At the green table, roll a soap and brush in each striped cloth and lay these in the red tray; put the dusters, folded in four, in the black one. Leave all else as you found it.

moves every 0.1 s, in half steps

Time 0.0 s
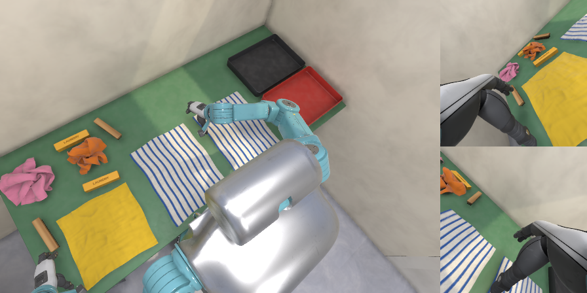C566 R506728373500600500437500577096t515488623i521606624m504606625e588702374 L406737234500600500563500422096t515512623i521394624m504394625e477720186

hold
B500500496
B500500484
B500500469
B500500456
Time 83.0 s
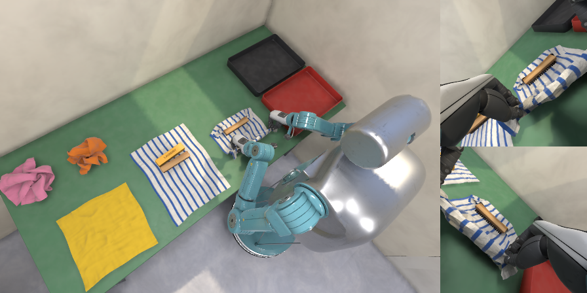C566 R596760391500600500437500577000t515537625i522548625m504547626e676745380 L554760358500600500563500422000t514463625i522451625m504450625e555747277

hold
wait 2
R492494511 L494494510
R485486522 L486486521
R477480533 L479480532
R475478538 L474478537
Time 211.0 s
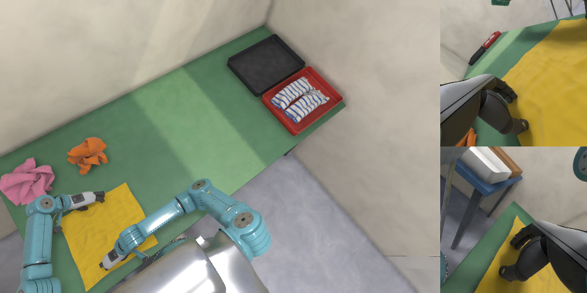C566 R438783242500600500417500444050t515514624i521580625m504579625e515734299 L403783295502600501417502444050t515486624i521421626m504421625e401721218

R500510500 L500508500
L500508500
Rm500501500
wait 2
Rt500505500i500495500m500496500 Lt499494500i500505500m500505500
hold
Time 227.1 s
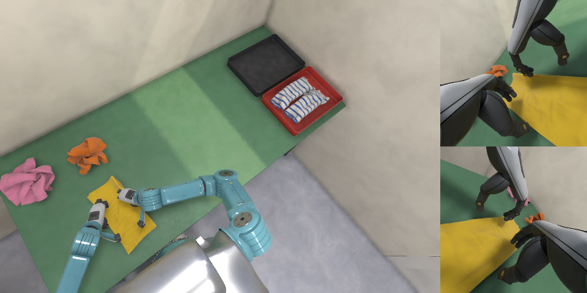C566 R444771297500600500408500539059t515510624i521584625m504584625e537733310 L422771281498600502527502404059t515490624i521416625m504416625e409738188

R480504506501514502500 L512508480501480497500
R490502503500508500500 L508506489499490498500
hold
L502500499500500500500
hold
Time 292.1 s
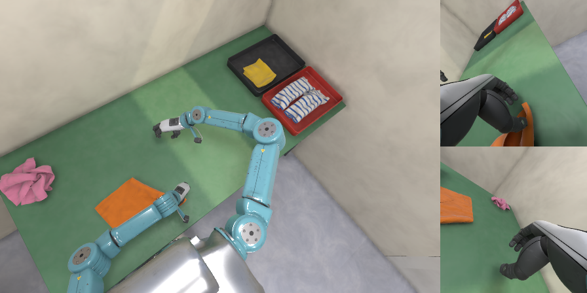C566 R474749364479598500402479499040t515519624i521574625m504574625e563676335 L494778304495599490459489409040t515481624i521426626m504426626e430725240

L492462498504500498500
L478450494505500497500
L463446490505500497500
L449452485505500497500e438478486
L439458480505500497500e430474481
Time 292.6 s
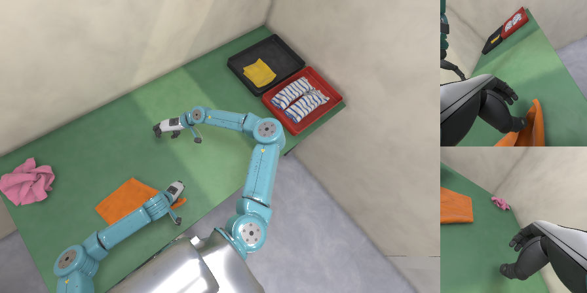C566 R474749364479598500402479499040t515519624i521574625m504574625e563676335 L487766302498600495459495409040t515481624i521426626m504426626e420722238

L436462478504500498500e431478473
L433462477504500498500
L431464478504500498500
L433468477504498498500
L431476478502496499500
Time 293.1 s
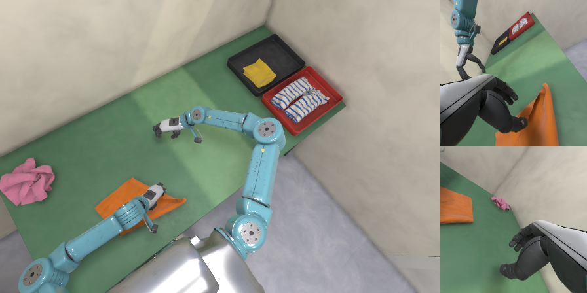C566 R474749364479598500402479499040t515519624i521574625m504574625e563676335 L469756296500600500460500409040t515481624i521426626m504426626e403717229

L429484477500494500500
L426490476500492500500
L424494477500490500500
L424496477500490500500
L426496476498490501500
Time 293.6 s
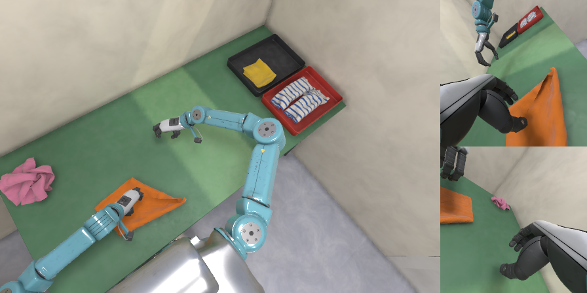C566 R474749364479598500402479499040t515519624i521574625m504574625e563676335 L449753290500600500467500406040t515481624i521426626m504426626e391715215

L426494476498488501500e464478447
L426496476500488500500
L437496480500492500500
L453498484500494500500
L474498494
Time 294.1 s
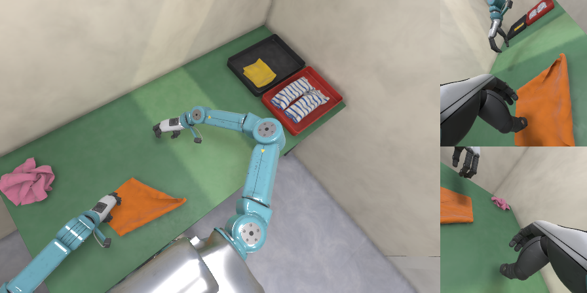C566 R474749364479598500402479499040t515519624i521574625m504574625e563676335 L433752285500600500474500403040t515481624i521426626m504426626e384710202

hold
hold
L500500500
B499500500
B491500500
B478500500
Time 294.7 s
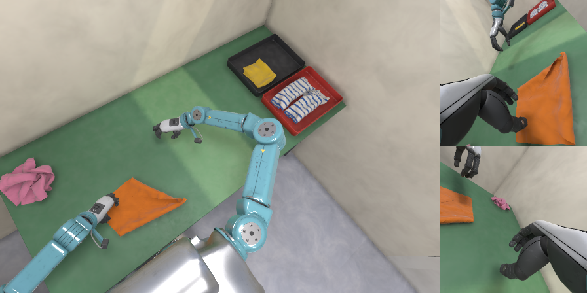C566 R475750363480598500402480499040t515519624i521574625m504574625e564676334 L431752283500600500475500403040t515481624i521426626m504426626e384710200

B468500500
B470500500
B482500500
hold
hold
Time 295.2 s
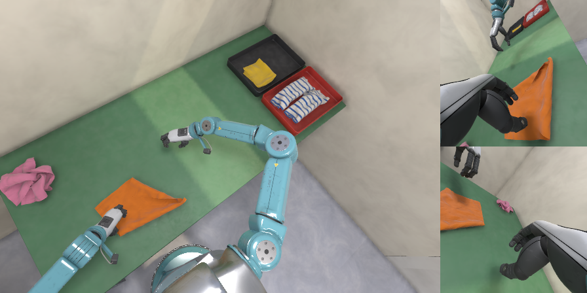C566 R483749354479598500402479499040t515519624i521574625m504574625e571676325 L440751274500600500475500403040t515481624i521426626m504426626e392710191

hold
hold
hold
hold
hold
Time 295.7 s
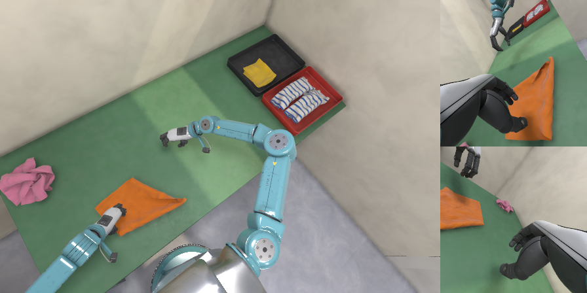C566 R482749354479598500402479499040t515519624i521574625m504574625e571676325 L439751274500600500475500403040t515481624i521426626m504426626e391710191

hold
R488506486500496500500t500502500i500499500m500499500 L499506503500504500500t500498500i500502500m500502500
R472514474501492497500t500505500i500495500m500496500 L495514507502508499500t500495500i500506500m500506500
R459522461500488496500t500505500 L494520510504512498500t500495500
R451524451500486496500t500504500i500495500m500496500 L492524511504516498500t500495500i500506500m500506500
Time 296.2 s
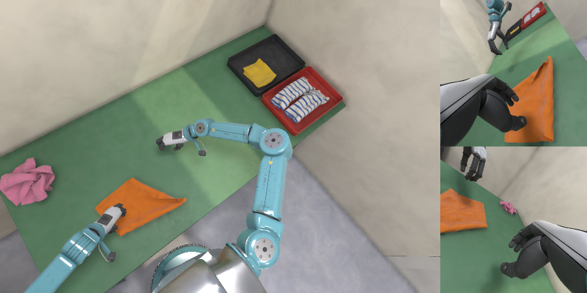C566 R477752349481598499402481493034t515522624i521570625m504572625e566676327 L438754276501600501470502405032t515478624i521430626m504430626e392711191

R449526448503486496500t500504500i500495500m500496500 L493526513502518499500t500496500i500507500m500506500
R449528448503486496500i500495500m500496500 L491526514502516499500t500496500i500506500m500506500
R449528448500486496500t500503500i500495500m500496500 L491526514504516498500t500496500i500507499m500506499
R448526446500486496500t500504500i500495500m500496500 L493526513504516498500t500496500i500507499m500506499
R448526446502486495500i500495500m500496500 L493526513504516498500t500496500i500506500m500505500
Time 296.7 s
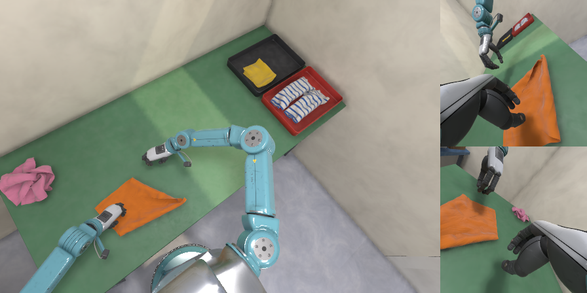C566 R464759335485599498403485480023t515527624i521563625m504566625e552677328 L436761279503600503456504411018t515472624i521439625m504439625e392712192

R449526448502484495500t500504500i500495500m500496500 L493526513504518498500t500496500i500504500m500504500
R447526449501484497500t500504500i500495500m500496500 L491526514504518500500t500496500i500504500m500504500
R447528449501486497500t500504500i500494500m500496500 L492524515504516500500t500495500i500505500m500505500
R449528448500486496500t500504500i500494500m500495500 L493526513504516498500t500495500i500505500m500505500
R452528449500486496500t500504500i500494500m500495500 L493526513502514499500t500495500i500505500m500505500
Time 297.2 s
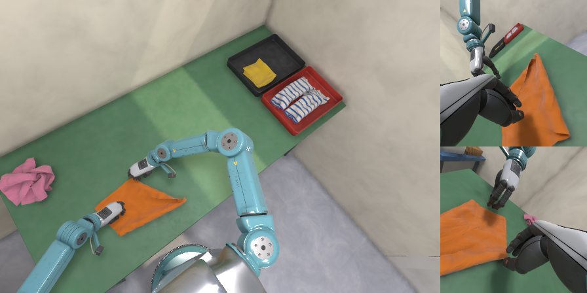C566 R450767321490599497406490467010t515532624i521556626m504560625e534680327 L435768283505600506442508419005t516466624i521446626m504446625e394713195

R458530457501490497500t500504500i500495499m500495500 L495528512502512499500t500495500m500504500
R469532467502494499500t500504500m500495500 L498530513502508499500t500495500
R477534474t500504500i500498500m500495500 L499532512t499495500
R481534478t499504500m500495500 L500530513t499495500
R483534482500500500500t499504500 L501530511t500496499i499503499m500501500
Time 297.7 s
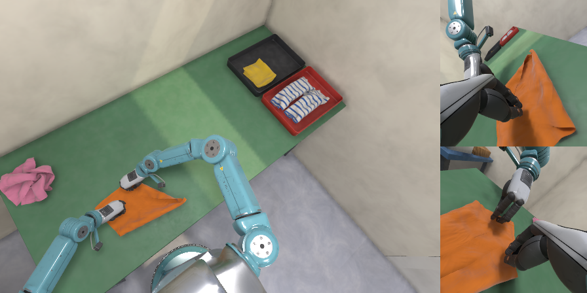C566 R442774312492600497408491462000t516537624i521551626m504553625e523686323 L434775286506600507437509423000t515460625i522449626m504450625e397717198

R487534484t500505500 L500530509t501493497i499506498m500502499
R492528489t500502500i500498499 L501526506t501495498i499504498
R494522494t501506498i499495498m500498499 L500522504t501497499i500503499m500501499
R498516496t501508497i499493497m501497499 L501516502
R500512500t501504499i500497499m500499500 L500512500
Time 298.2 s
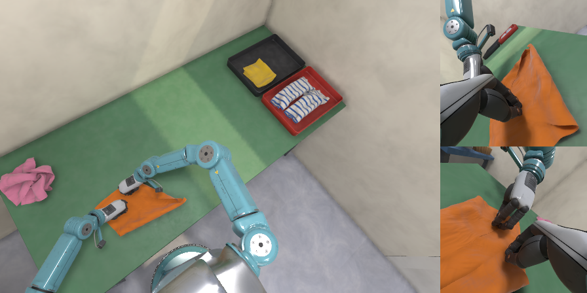C566 R439782309492600497408491462000t515541624i521550625m504549625e520692321 L434782288506600507437509423000t515459624i521449626m504451625e400720200

Ri500494498m500499500 Li499505498m500502500
Rt501507498i499492497m500498499 L500502500t501493497i499508497m500503499
Rt501511496i498489496m500496498 Lt501491497i499509497m500504499
hold
hold
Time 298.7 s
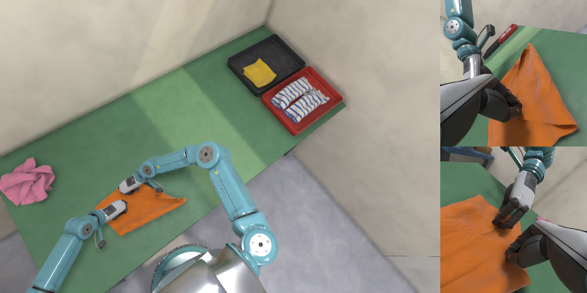C566 R439783309492600497408491462000t514542624i520549625m504548624e520693321 L434783288506600507437509423000t514459624i521451625m504452625e400720200

Ri500490496
Ri500490496
hold
Rt502512496m501497499
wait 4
R502502504 L503500494
R503502510 L509500486
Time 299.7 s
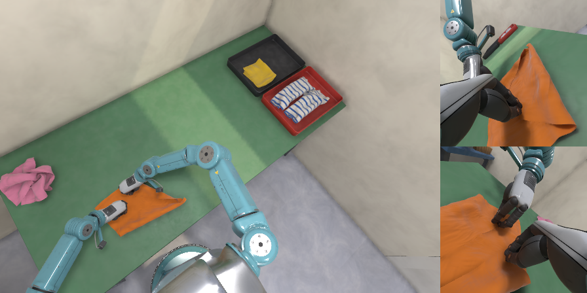C566 R440783310492600497408491462000t514542624i522548625m504548625e520693321 L434783287505600507437509423000t514459624i521451625m504453625e400720200

R507500517 L512502480
R509500520 L514502476e491496482
R510500522 L517500473
R509500520 L516500471
R507500521 L516500471
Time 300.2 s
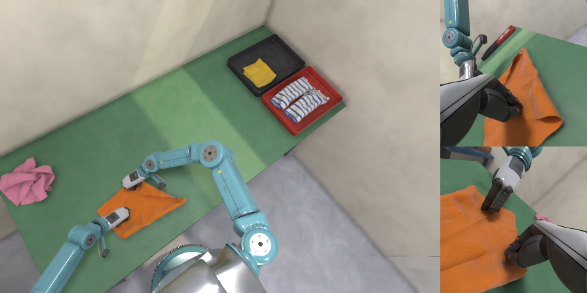C566 R442783314492600497408491462000t514542624i522548625m504548625e523694322 L438783281505600507437509423000t514459624i521451625m504453625e398720194

R507502521 L515500474
R507502517 L514500479
R507500512 L510500485
R503500510 L504502491
hold
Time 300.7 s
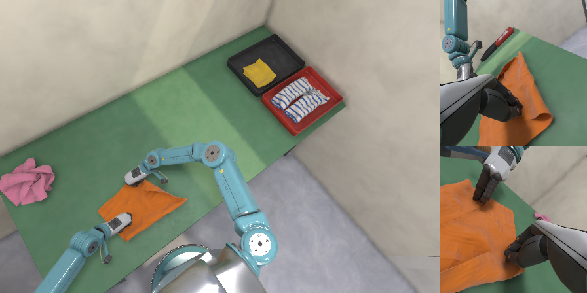C566 R443783319492600497408491462000t514542624i522548625m504548625e525695322 L441783276505600507437509423000t514459624i521451625m504453625e397720190

hold
L500500500
hold
hold
R499500498
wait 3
R500500509 L505500493
R502500517 L509500486
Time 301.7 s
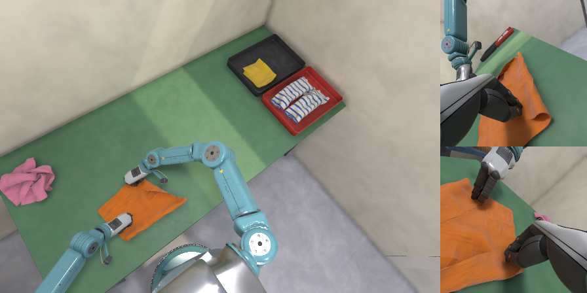C566 R443783319492600497408491462000t514542624i522548625m504548625e525696322 L441783276506600507437509423000t514459624i521451625m504453625e397720190

R505500527 L511502478
R506502533 L514502475
R507502535 L517500473
R506500536 L517500473
R506500536 L514500472
